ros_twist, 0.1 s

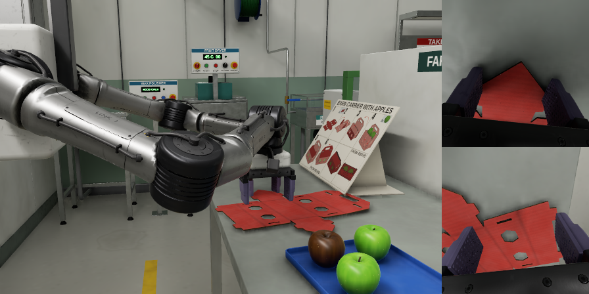R 552 -165 937, 0 0 -100, -100 1 0, 94. L 629 115 864, 0 0 -100, 99 15 0, 78. Base. Camera 286 -982 1209, 19 97 -18, 98 -19 -2

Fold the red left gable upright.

right_twist: {linear: {x: 0.000, y: 0.000, z: 0.000}, angular: {x: 0.00, y: 0.00, z: 0.00}}
right_gripper: {position: 0.094}
left_twist: {linear: {x: 0.000, y: 0.000, z: 0.000}, angular: {x: 0.00, y: 0.00, z: 0.00}}
left_gripper: {position: 0.075}
cmd_vel: {linear: {x: 0.000, y: 0.000}, angular: {z: 0.00}}
